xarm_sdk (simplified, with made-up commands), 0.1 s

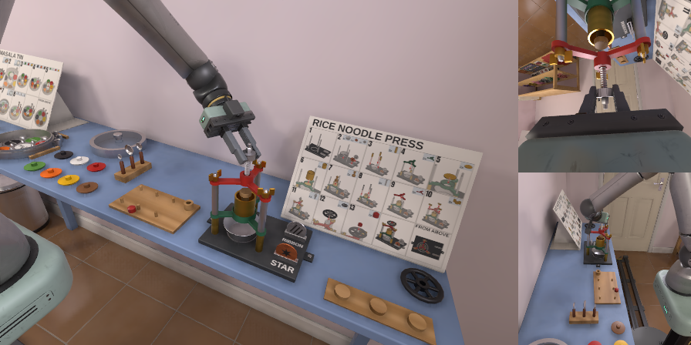R 408 -316 236, -33 -75 -57, 91 -40 0, 29. Base. Camera -41 -518 490, 80 31 -51, 41 -91 9
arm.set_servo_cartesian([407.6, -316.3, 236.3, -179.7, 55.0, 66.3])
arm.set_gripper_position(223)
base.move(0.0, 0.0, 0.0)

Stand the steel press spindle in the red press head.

arm.set_servo_cartesian([407.6, -316.3, 236.3, -180.0, 54.9, 66.1])
arm.set_gripper_position(370)
